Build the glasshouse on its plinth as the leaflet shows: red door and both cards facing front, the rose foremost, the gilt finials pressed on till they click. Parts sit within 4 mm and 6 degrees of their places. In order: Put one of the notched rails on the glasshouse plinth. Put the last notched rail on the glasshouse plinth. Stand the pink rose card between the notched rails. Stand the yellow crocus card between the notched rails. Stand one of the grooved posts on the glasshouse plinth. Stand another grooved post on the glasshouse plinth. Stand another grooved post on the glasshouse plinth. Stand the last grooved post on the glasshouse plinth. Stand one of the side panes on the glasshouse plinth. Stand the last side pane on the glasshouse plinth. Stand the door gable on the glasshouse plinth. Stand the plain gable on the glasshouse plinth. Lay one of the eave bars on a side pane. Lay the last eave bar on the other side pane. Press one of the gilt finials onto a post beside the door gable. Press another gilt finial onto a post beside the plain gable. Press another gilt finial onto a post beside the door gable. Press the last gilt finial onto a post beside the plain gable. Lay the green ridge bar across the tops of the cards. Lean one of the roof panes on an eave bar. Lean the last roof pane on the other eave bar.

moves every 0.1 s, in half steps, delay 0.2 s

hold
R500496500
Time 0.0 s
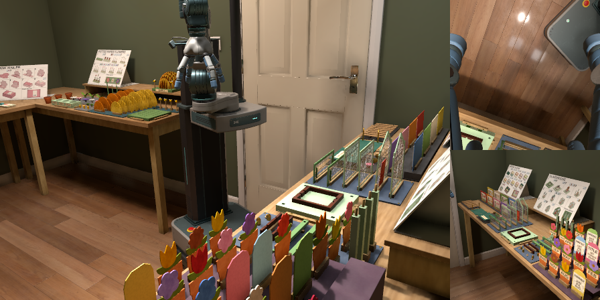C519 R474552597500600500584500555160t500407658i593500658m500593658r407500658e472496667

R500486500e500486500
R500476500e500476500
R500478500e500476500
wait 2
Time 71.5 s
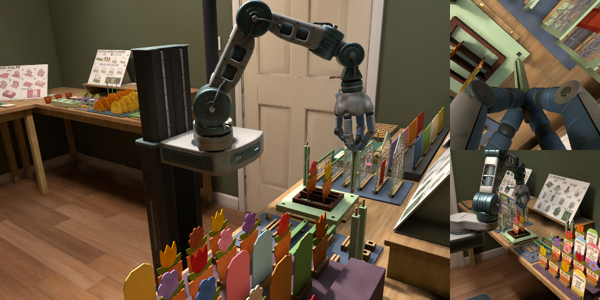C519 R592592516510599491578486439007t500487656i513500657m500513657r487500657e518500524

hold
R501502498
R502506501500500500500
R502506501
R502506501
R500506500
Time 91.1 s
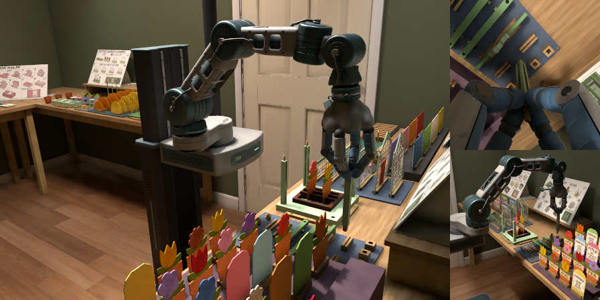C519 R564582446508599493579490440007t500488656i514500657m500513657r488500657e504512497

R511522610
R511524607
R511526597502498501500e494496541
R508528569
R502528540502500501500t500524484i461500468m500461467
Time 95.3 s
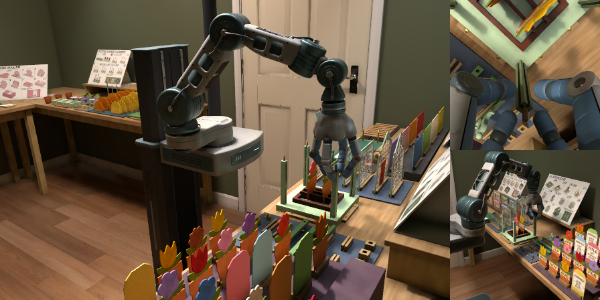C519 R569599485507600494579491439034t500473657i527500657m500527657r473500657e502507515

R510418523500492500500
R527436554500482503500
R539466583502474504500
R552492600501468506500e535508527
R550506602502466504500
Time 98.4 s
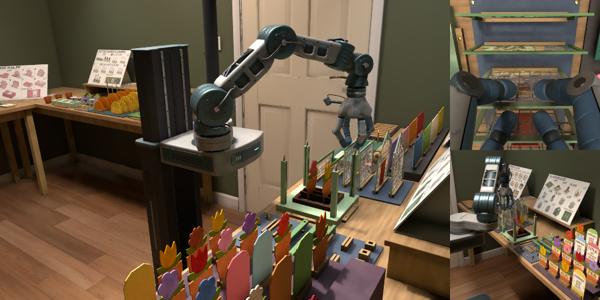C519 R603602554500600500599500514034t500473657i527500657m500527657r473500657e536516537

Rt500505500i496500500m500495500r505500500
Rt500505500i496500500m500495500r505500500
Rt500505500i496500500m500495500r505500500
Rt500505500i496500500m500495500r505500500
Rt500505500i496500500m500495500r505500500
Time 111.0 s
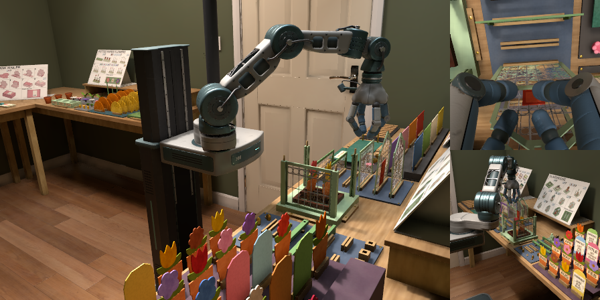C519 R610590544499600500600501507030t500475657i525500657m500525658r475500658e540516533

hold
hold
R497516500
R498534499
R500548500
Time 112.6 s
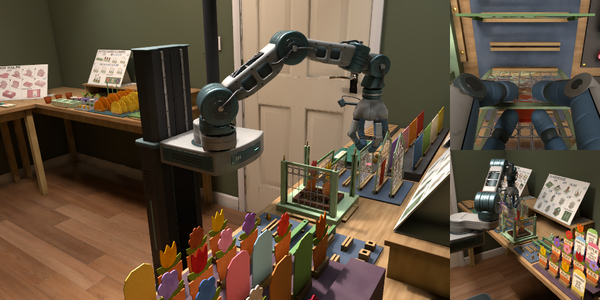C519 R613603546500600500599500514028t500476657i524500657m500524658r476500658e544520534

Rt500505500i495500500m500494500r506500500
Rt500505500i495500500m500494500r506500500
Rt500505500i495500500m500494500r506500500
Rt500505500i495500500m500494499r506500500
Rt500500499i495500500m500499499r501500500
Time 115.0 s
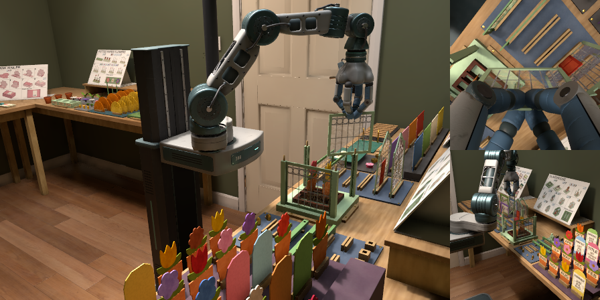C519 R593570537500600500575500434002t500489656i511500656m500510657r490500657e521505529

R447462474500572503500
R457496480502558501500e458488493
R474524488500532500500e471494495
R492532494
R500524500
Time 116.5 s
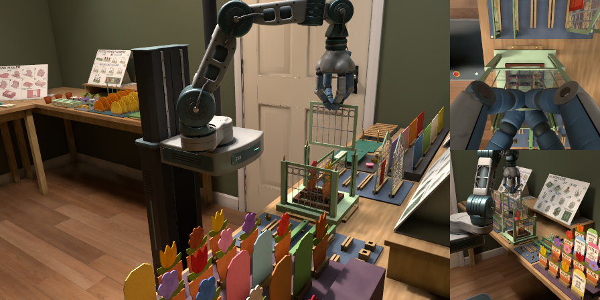C519 R577563529500600500514500401002t500489656i511500656m500510657r490500657e505499527

Rm499463471
Rm499463471
Rm499463471
Rm499463471
R500504500i466501472m499463470
R500512500m499463470
R500514500m499463470r537501469
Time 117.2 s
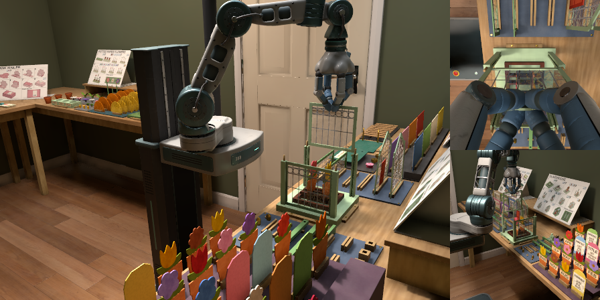C519 R577563528500600500514500401002t500489656i511500656m500510657r490500657e505499526

Rm498463470
Rm498463470
Rm498463470
Rm498463470
R500502500m498463470
R500514500i466501472m498463470
R500530500t499522486i466501472m498463470r537501469
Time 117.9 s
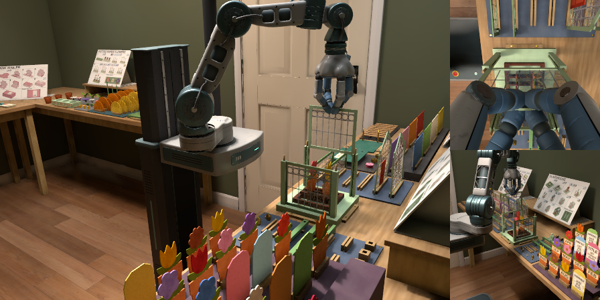C519 R577565528500600500514500401002t500489656i511500656m500510657r490500657e505499526

R500546500t499522486i466501472m498463470r537501469
R497558500t499522486i466501472m498463470r537501469
R499564502t499522486i466501472m498463470r537501469
R500568500t499522486i466501472m498463470r537501469
R500572500t499522486i466501472m498463470r537501469
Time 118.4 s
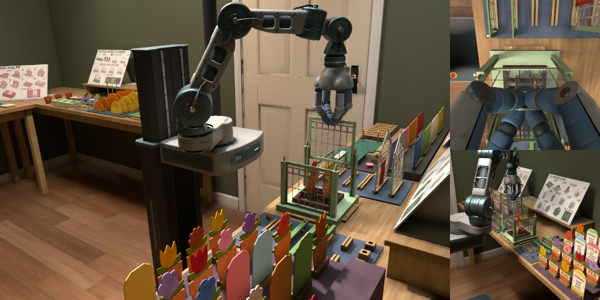C519 R577574528500600500514500401002t500489656i511500656m500510657r490500657e505500527

R498570499t499522486i466501472m498463470r537501469
R498566499t499522486i466501472m498463470r537501469
R500558500t499522486i466501472m498463470r537501469e512520504
R500544500t499522486i466501472m498463470r537501469
R500528500i466501472m498463470r537501469
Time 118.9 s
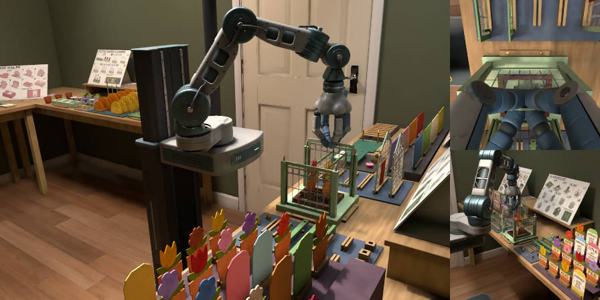C519 R576594528500600500514500401002t500489656i511500656m500510657r490500657e508503527

R500512500t499522487i466501472m498463470r537501469
R500504500t499521487i466501472m498463470r537501469
Rt499522487i466501472m498463470r537501469
Rt499522486i466501472m498463470r537501469
Rt499522486i466501472m498463470r537501469
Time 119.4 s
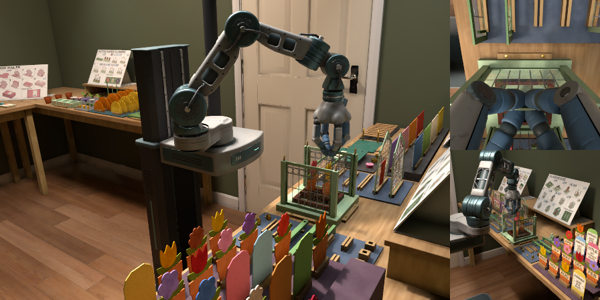C519 R576599528500600500514500401002t500489656i511500656m500510657r490500657e510506527

Rt500511494i481500488m499479487r521500487
Rt500499500i501500500m500499500r501500500
Rt500498500i502500500m500502500r498500500
Rt500496500i504500500m500504500r496500500
Rt500490500i510500500m500512499r488500499
Rt500488500i512500500m500514499r487500499
Rt500491501i509500501m500510500r490500500
Rt500497501i504500501m500504501r496500501
hold
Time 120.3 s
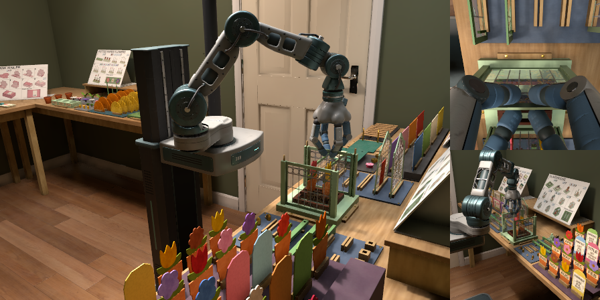C519 R576599528500600500514500401023t500478656i521500657m500521657r479500657e510506528

Rm500499500
Ri499500500r501500500
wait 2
R500480500
R503460500500498500500
R518438503500484500500
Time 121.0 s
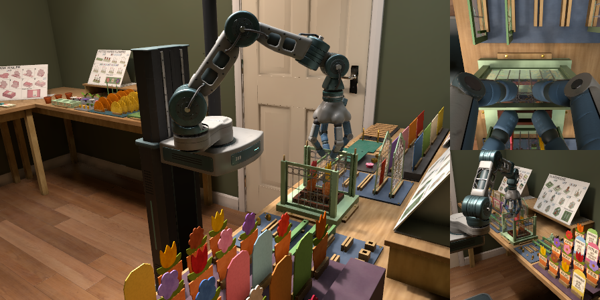C519 R576599528500600500514500401030t500475657i524500657m500525657r475500658e510506527

R538430509500464500500
R565442514500440500500
R585460517499422502500
R595476520499412502500
R597484522500410500500e591534507
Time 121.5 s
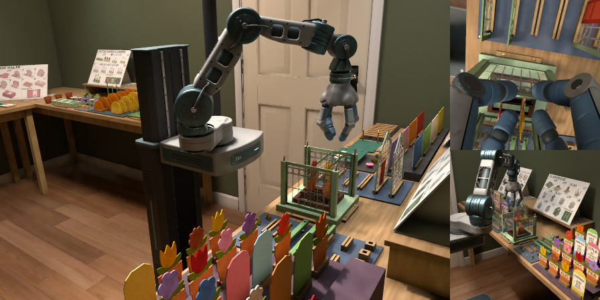C519 R584585529501600500537500407030t500475657i524500657m500525657r475500658e513504527

R597486522500410500500
R595488520500410500500
R594490522500412500500
R588490520498416499500
R569490515500434497500
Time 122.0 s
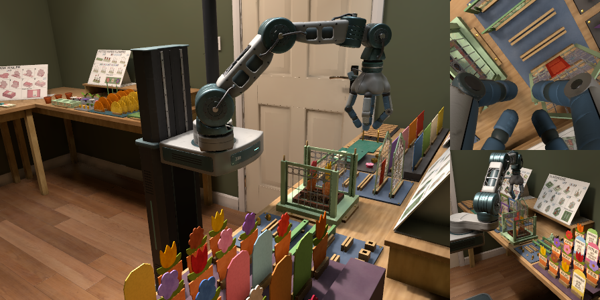C519 R609580534499600500593501462030t500475657i524500657m500525657r475500658e537512528

R549494512501454498500
R525496504500476500500e524502508
Re508494509
hold
R498500499
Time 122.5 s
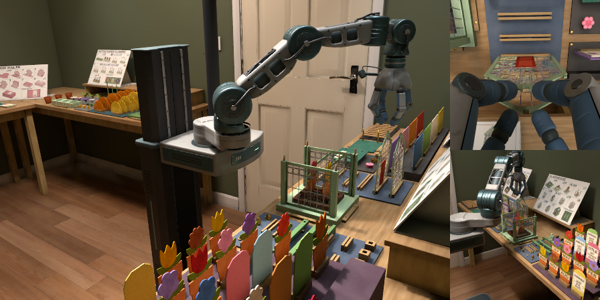C519 R625578537499600500599501514030t500475657i524500657m500525657r475500658e553517531

hold
R500508500
R499524502498500499500
R500540500
R500548500
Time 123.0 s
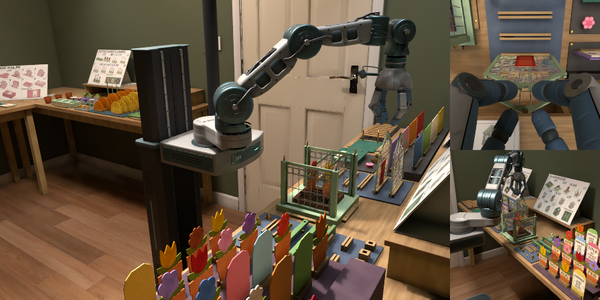C519 R625578538499600500599501514030t500475657i524500657m500525657r475500658e553516532

R500546500
R500536500
R499522502
R499510502
hold
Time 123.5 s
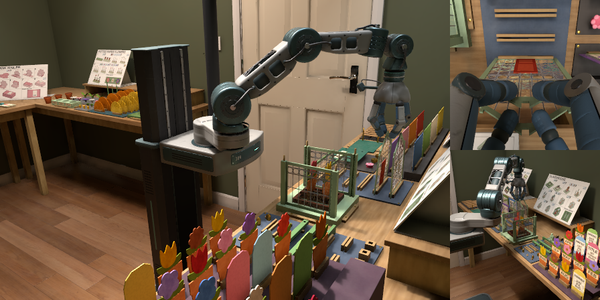C519 R625589538500600499599500514030t500475657i524500657m500525657r475500658e553519532

hold
Rt500505500i495500500m500495500r505500500
hold
Rt500505500i495500500r505500500
Rt500505500i495500500m500495500r506500500
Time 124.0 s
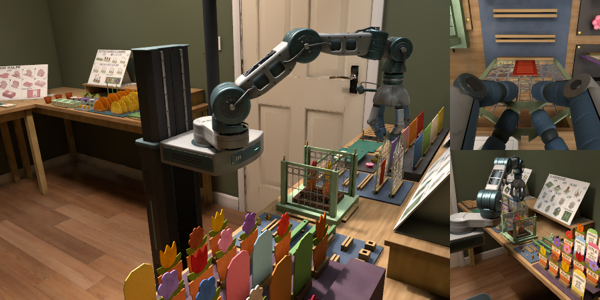C519 R625590538500600499599500514026t500478658i522500658m500523657r478500658e553519532

Rt500505500i495500500m500495500r506500500
Rt500505500i495500500m500495500r506500500
Rt500505500i495500500m500495500r506500500
Rt500505500i495500500m500495500r506500500
Rt500500499i499500500m500495500r501500499
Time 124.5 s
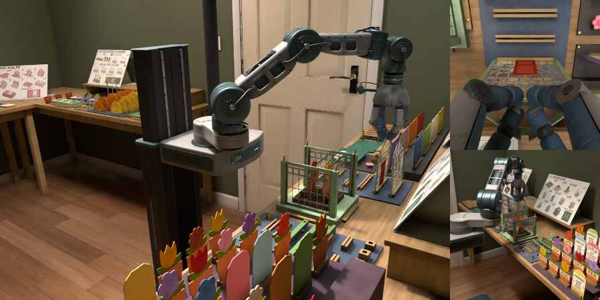C519 R625590538500600499599500514011t500485658i515500658m500516657r485500658e553519532

Rt500506497i491500496m500492496r510500495
Rt500516490i477500485m500478485r525500484
Rt500525484i465500473m500467474r536500473
Rt500525483i463500470m500464471r538500469
Ri464500471m500465472r537500470
Rm500466473
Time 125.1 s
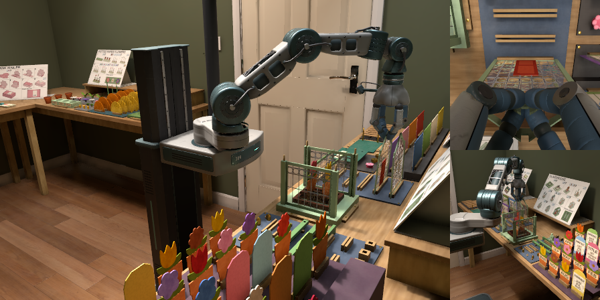C519 R625590538500600499599500514003t500489656i511500657m500511656r489500657e553519532

Ri465500472
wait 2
R500480497
R500456497
R500426500
R499408502
R496398502
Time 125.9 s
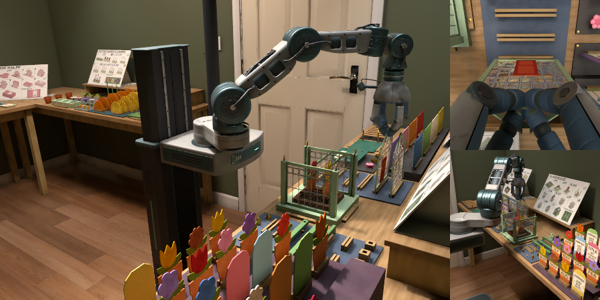C519 R624586537500600499599500514002t500489656i511500656m500511656r489500657e553518532

R492400501e497436533
R482420504e488432541
R471444505e473442532
R463460502e465448529
R463462499e464454538
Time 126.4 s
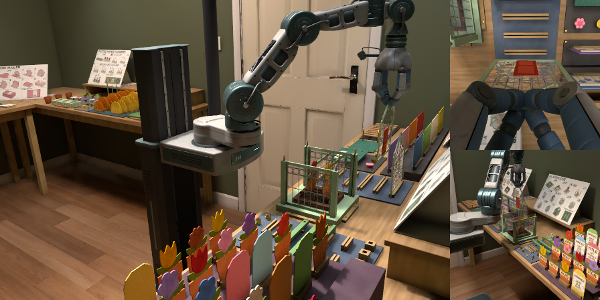C519 R623562538500600500599500514002t500489656i511500656m500511656r489500657e552506537

R444466504e443458534
R414470510e414464520
R391476504e394472494
R386482498e390484473
R389488490502500501500e389492467
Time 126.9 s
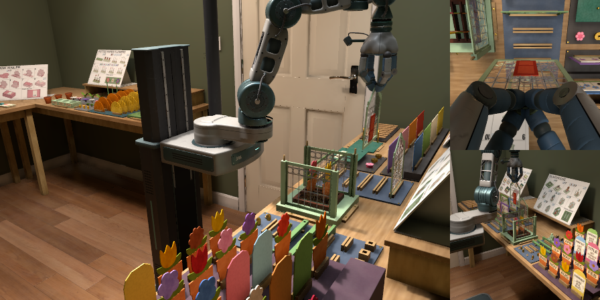C519 R610551539500600500599500514002t500489656i511500656m500511656r489500657e538494544

R389486483e391498474
R391482474500500503500e395504482
R394482467
R395484457
R398486452
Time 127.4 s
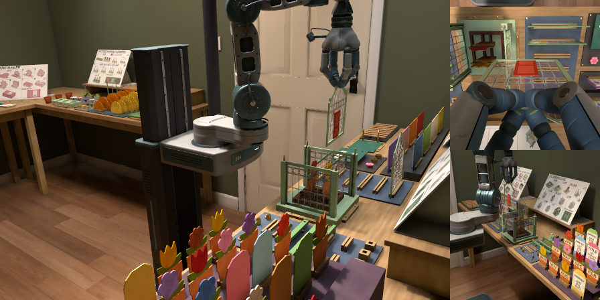C519 R581547537501600500599499514002t500489656i511500656m500511656r489500657e509492538

R404494451
R411504452
R436518466
R469532484
R494528495t500523485i464499471m500466472r537499470
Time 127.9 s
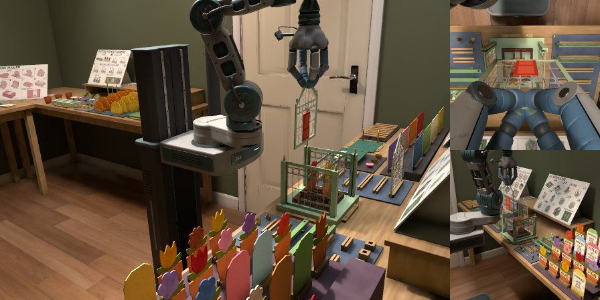C519 R555545525501600500599499514002t500489656i511500656m500511656r489500657e485497537

R500514500
hold
hold
hold
R497502498500498500500i464499471r537499470
